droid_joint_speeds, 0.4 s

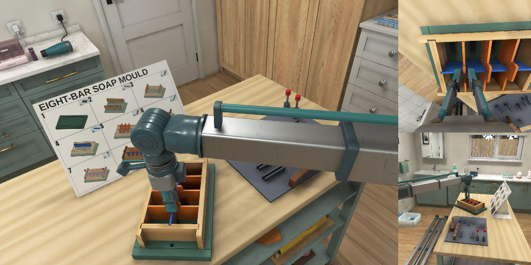R joints 44 92 221 216 0 -92 -8, 694 -623 94, 0 0 -100, -58 -81 1, 15. Torso joints 618. Base. Camera 810 -191 657, -35 -70 -63, -85 52 -10

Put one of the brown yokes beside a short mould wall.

[0.05, 0.12, -0.029, -0.029, 0.00, -0.12, -0.21, 0.84, 0.000, 0.000, 0.000, 0.000]
